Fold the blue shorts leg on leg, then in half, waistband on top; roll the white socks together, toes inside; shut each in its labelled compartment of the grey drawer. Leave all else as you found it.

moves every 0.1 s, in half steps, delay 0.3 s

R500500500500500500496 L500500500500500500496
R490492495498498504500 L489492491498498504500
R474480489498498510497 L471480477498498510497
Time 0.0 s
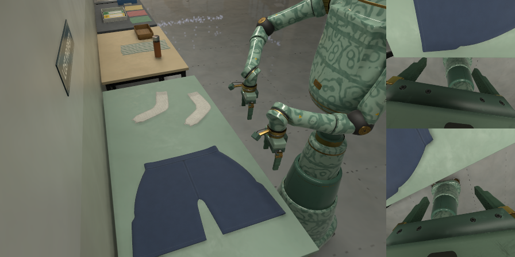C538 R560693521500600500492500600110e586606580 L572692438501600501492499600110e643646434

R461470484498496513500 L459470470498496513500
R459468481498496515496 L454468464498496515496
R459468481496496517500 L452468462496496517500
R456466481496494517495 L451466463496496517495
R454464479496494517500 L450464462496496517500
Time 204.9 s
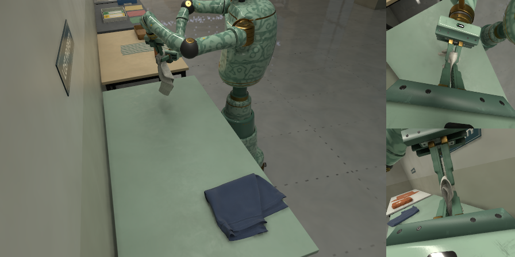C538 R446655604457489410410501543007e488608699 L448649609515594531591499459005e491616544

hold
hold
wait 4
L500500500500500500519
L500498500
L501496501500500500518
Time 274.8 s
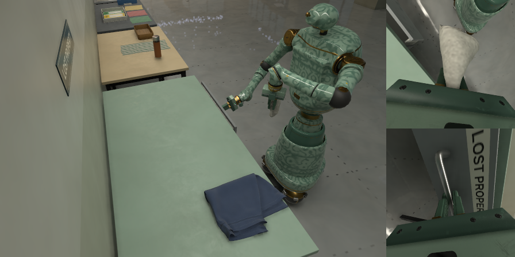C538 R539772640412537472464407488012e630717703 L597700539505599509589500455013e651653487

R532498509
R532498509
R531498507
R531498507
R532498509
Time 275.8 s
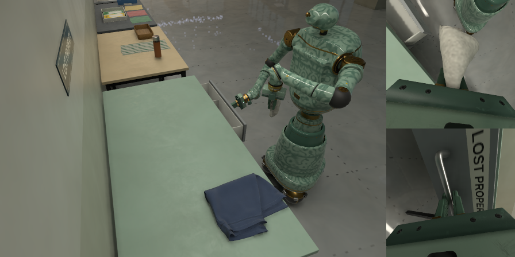C538 R555772645412537472464407488012e641716711 L597700539505599509589500455013e651653487

R534498507
R534498507
R532498509
R531498507
R531498507
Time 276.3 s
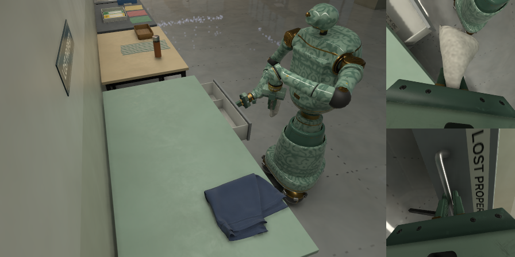C538 R563772648412537472465407488012e647714714 L597700539505599509589500455013e651653487

R531498507
R531498507
R531498507
R531498507
R531498507
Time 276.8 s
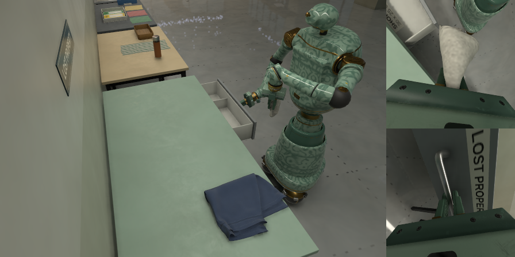C538 R571772650412537472465407488012e652712718 L597700539505599509589500455013e651653487

R531498507
R529498506
R528498504
R528498504
R527498506
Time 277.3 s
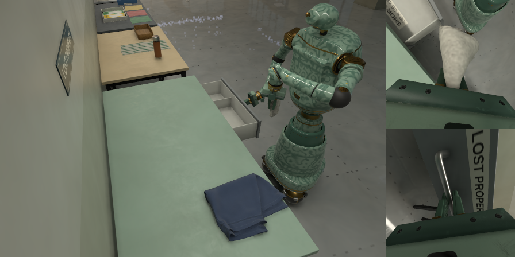C538 R579772653412537472465407488012e657710720 L597700539505599509589500455013e651653487

R527498506
R527498506
R525498504
R525498504
R525498504
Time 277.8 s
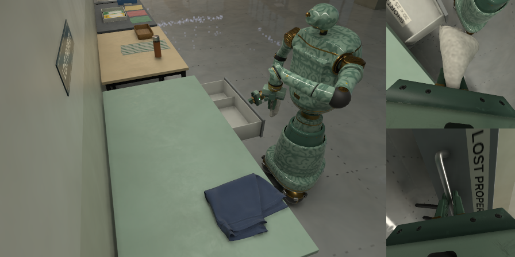C538 R585772655412537472465407488012e660708722 L597700539505599509589500455013e651653487

R522498504
R517498501
R510498499
hold
hold
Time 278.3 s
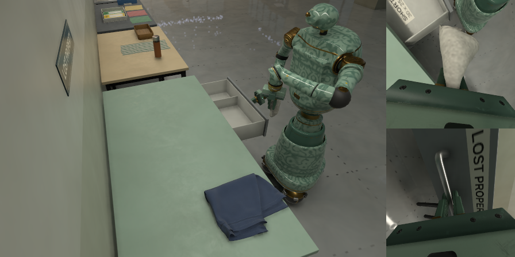C538 R591772657412537472465407488012e663706724 L597700539505599509589500455013e651653487

R507498499
R511498501
R514498501
R514498501
R514498501
R514498501
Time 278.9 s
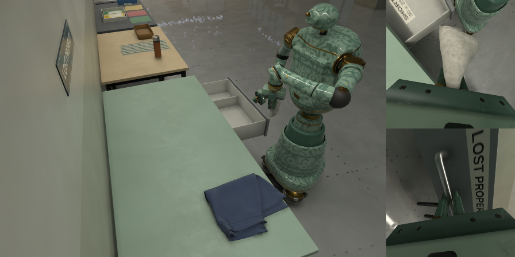C538 R593772657412537472465407488012e664706724 L597700539505599509589500455013e651653487

R516498499
R516498499
R516498499
R516498499
R516498499
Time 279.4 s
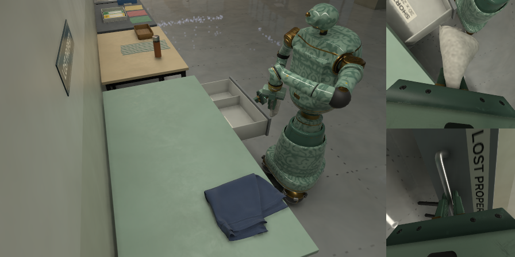C538 R596772658412537472465407488012e666705725 L597700539505599509589500455013e651653487

R516498499
R516498499
R516498499
R516498499499502499500
R516498499
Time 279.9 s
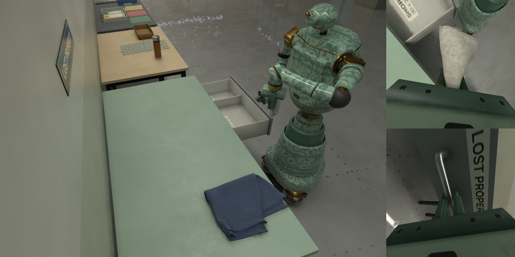C538 R599772659412537472465407488012e667704725 L597700539505600509589500455013e651653487

R516498499
R516498499
R516498499
R517498501
R517498501
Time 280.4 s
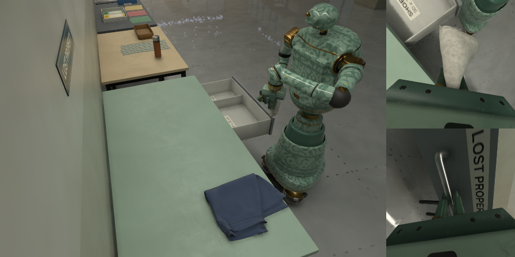C538 R602772660412537472464407488012e669703726 L597700539505600509589500455013e651653487

R516498499
R516498499
R516498499
R516498499
R516498499
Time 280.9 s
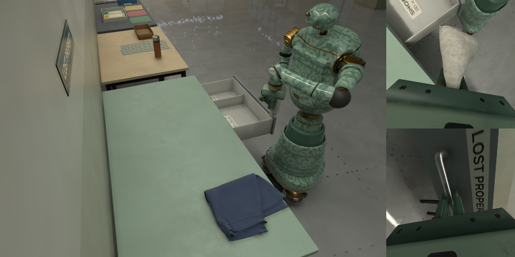C538 R605772661412537472464407488012e670702727 L597700539505600509589500455013e651653487

R516498499500500500500
R516498499
R517498501
R517498501
R516498499
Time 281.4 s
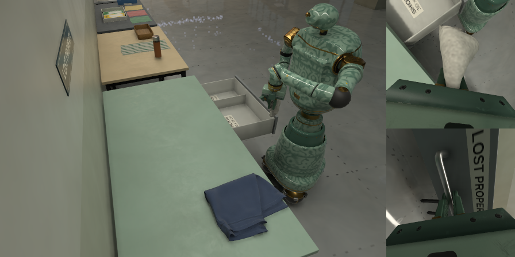C538 R608772662412537472464407488012e671701727 L597700539505600509589500455013e651653487

R516498499
R516498499
R516498499
R517498501
R518498500
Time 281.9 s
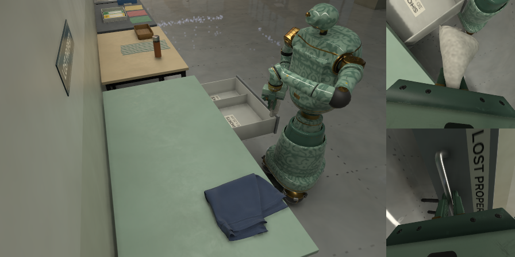C538 R611772663412537472464407488012e673700728 L597700539505600509589500455013e651653487

R516498499
R516498499
R516498499
R516498499
R516498499
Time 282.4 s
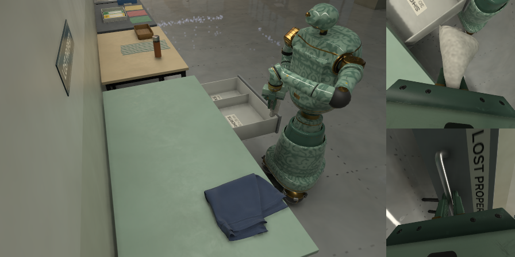C538 R614772664412537472465407488012e674699728 L597700539505600509589500455013e651653487

R518498500
R518498500499498499500
R516498499
R516498499
R516498499
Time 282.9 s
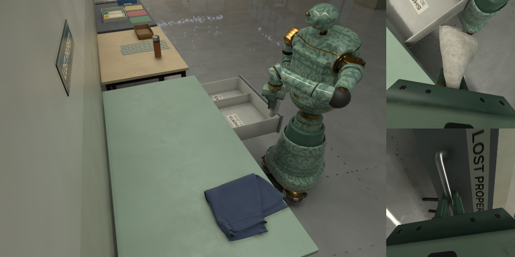C538 R617772665412537472465407488012e675698728 L597700539505600509589500455013e651653487

R516498499
R518498500
R503498500500500500500
hold
hold
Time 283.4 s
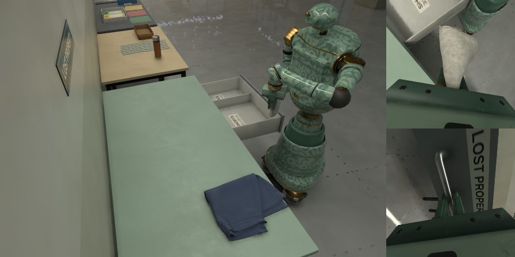C538 R619772665412537472465407488012e676698729 L597700539505599509589500455013e651653487

hold
R503498500
hold
hold
hold
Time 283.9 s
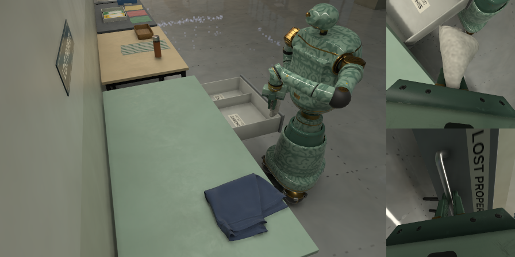C538 R619772665412537472465407488012e676698729 L597700539505599509589500455013e651653487

hold
R503498500500500500528
hold
hold
hold
hold
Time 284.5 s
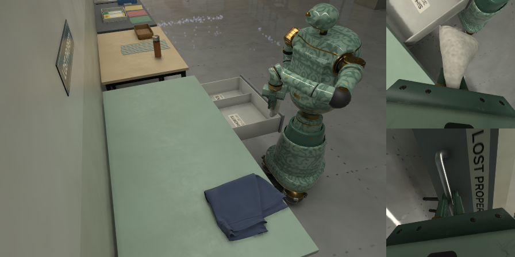C538 R619772665412537472465407488012e676698729 L597700539505599509589500455013e651653487

hold
R503498500500500500506
R524494508
R547486519500500500505
R546478521
R532474517498500504500
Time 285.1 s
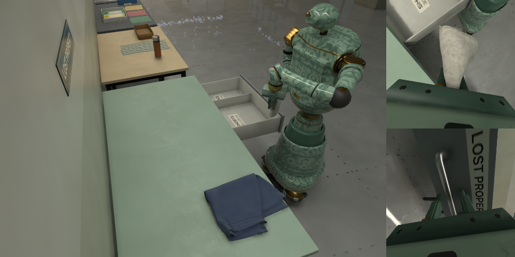C538 R619772665412537472464407488040e676697729 L597700539504599509589500455013e651653487

R512464516498500510500
R498454515496502514500
R491442519495502515500
R488432522493500517500
R486426526495500518500
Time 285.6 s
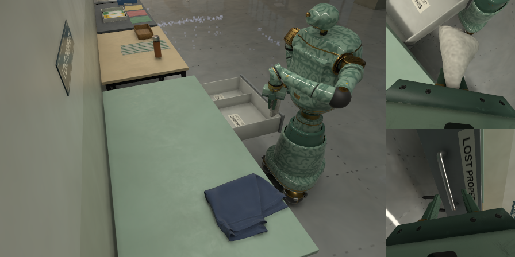C538 R628765670411535471467406489050e679690732 L597700539504599509589500455013e651653487

R484424528495502518500
R485426525493502519500e472462523
R483430520493502519500e458472519
R482442516495502518500e458478516
R482452510496502514500e463486509
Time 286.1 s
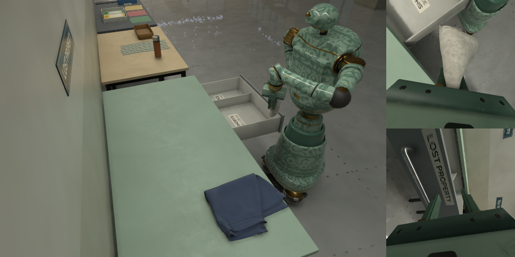C538 R625747677407520470481402494050e675680739 L597700539504600509589500455013e651653487

R473462503498500510500e454488509
R459472496498500504500e450490507
R444476491e452492503
R434476487
R426480483
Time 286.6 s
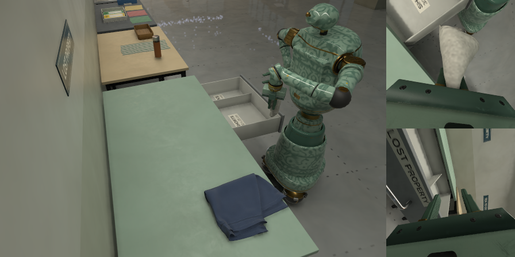C538 R620732680405506470494400498050e663673743 L597700539504600509589500455013e651653487

R420482480
R419482479
R420484477
R423488478503500492500
R425492476507500481504
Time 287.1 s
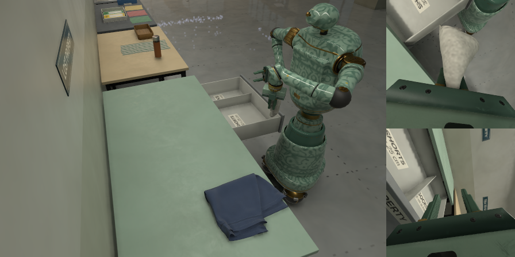C538 R602726677405505470495400499050e651672743 L597700539504600509589500455013e651653487

R422494470507500478500
R420496465508500476500
R423496465507500475500
R428496465507498475504
R439496466507498475500
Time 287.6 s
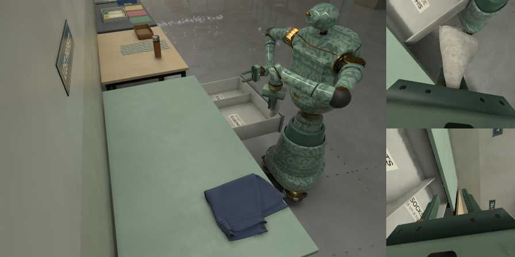C538 R577723669406516471485401495054e642671742 L597700539504600509589500455013e651653488

R453496469507500475500
R473496476508498474500
R491496481510496475500
R499496484510496475500
R504496486510496475500
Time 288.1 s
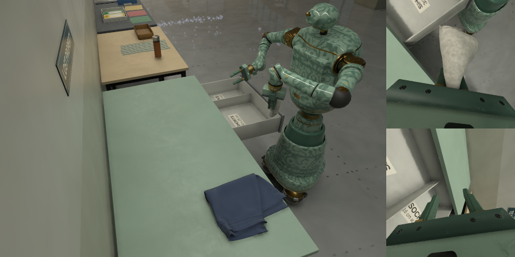C538 R559722660412539474463408489058e635679738 L597700539504600509589500455013e651653487

R504496486510496475500
R506498486510496475500
R506496486511496477500
R508496485511496477500
R508496485511496477500
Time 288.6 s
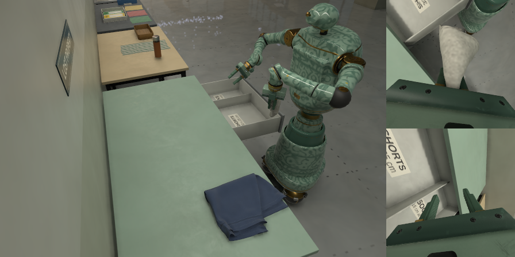C538 R558721655425561476443421479058e627679735 L597700539504600509589500455013e651653488

R508494485510494475500
R509494483510496475500
R509496483510496478500
R509496483510496478500
R508494485510496478500
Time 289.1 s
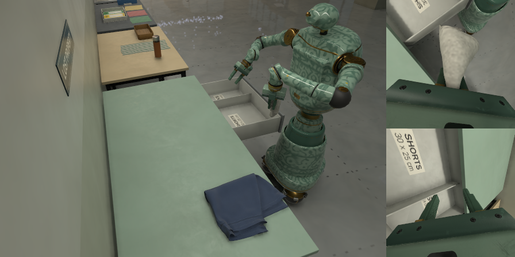C538 R560720651442579480428439469058e619683729 L597700539504600509589500455013e651653488

R511494485508496479500
R511494485509496481500
R509494486509496481500
R509494486509496481500
R511494485509498481500
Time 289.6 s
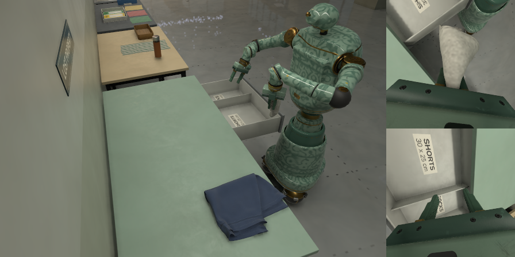C538 R562718647459590485419456462058e609685720 L597700539504600509589500455013e651653488

R511494485508498482500
R508494490505498488500
hold
hold
hold
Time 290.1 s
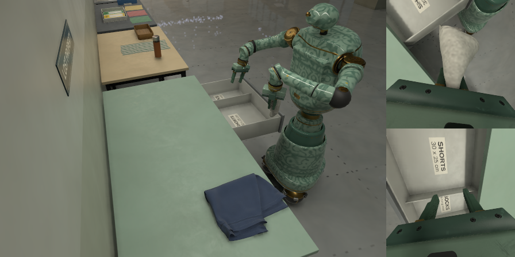C538 R565717643476597493414476456058e600683712 L597700539504600509589500455013e651653488

R500500500 B500497498
B501489489
B502477476
B502465464
B502456455
